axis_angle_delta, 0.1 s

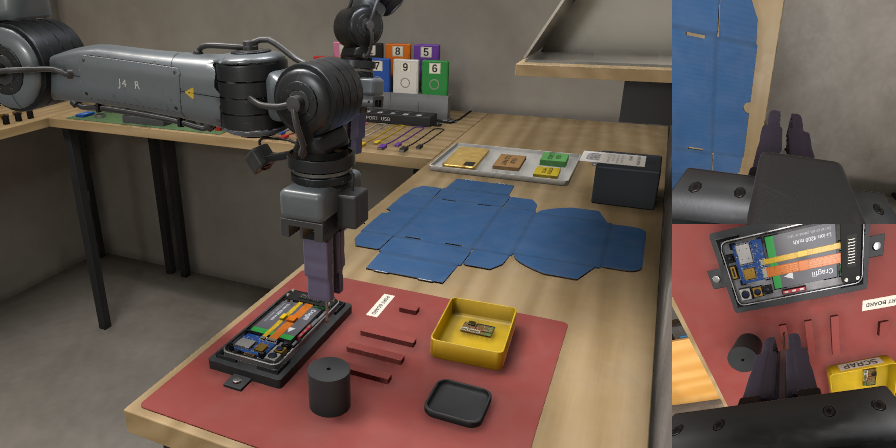R 455 -209 102, 0 0 -100, 0 100 0, 12. L 269 249 126, 0 -17 -99, -100 -1 0, 10. Base. Camera 754 -761 426, -42 83 -37, 89 45 -2

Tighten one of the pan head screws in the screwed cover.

right position: -2.1 4.2 -0.2; rotation: 0.97 0.02 0.23 0.1; gripper: 0.0
left position: 0.0 0.0 0.0; gripper: 1.0
base: 0.0 0.0 0.0
